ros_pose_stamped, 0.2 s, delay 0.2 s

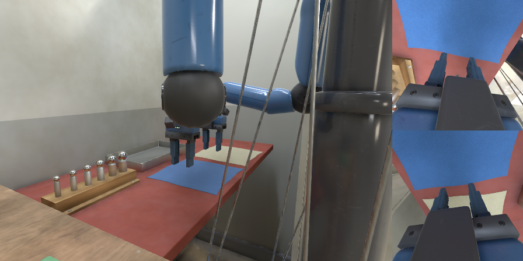R 383 -113 872, 0 0 -100, 92 39 0, 42. L 299 83 872, 0 0 -100, -92 -40 0, 42. Base. Camera -253 458 1082, 78 -60 -17, -61 -79 1
right_pose: {position: {x: 0.3825, y: -0.1131, z: 0.8724}, orientation: {x: -0.550, y: -0.835, z: -0.001, w: 0.001}}
right_gripper: {position: 0.0422}
left_pose: {position: {x: 0.2990, y: 0.0833, z: 0.8721}, orientation: {x: -0.836, y: 0.549, z: 0.001, w: 0.001}}
left_gripper: {position: 0.0421}
base: {forward: 0.0000, left: 0.0000, turn_left: 0.000}

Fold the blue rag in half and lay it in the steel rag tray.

right_pose: {position: {x: 0.3827, y: -0.1130, z: 0.8397}, orientation: {x: -0.551, y: -0.835, z: -0.001, w: 0.001}}
left_pose: {position: {x: 0.2980, y: 0.0839, z: 0.8403}, orientation: {x: -0.836, y: 0.549, z: 0.001, w: 0.001}}
base: {forward: 0.0000, left: -0.0001, turn_left: -0.001}
